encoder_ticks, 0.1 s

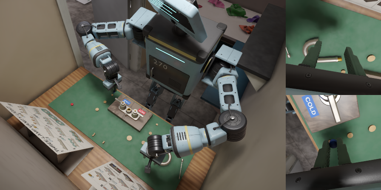R joints 87 62 -94 136 72 -84 -8, 301 -248 138, 0 0 -100, 99 -12 0, 16. L joints 110 30 -118 85 99 -67 -125, 522 186 143, 0 0 -100, 4 -100 0, 50. Torso joints 498. Base. Camera 785 244 1058, -51 -29 -81, -57 82 7
3036,2759,983,3598,2871,1097,1953,16,3299,2384,707,3017,3178,1291,621,50,498,0,0,2048

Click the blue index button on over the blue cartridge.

3050,2642,1003,3568,2897,1061,2033,0,3301,2385,708,3019,3177,1290,622,50,498,0,0,2048
